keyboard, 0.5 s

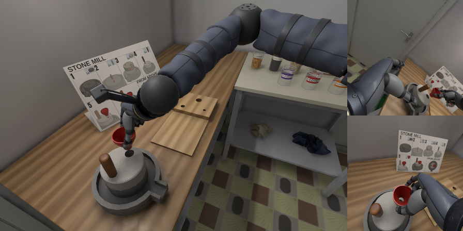R -158 352 339, -39 91 -14, -33 0 94, 42, tips 15 7 124, 15 84 125, 6 44 69, -10 41 61, -21 40 56. L -154 278 15, -12 30 95, 98 -9 15, 96, tips 15 12 123, 21 -106 124, 4 -106 125, -13 -107 122, -28 -104 102. Base. Camera 545, -3 65 76, 100 5 0

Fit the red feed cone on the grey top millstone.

R> a3 f8 s4 x15
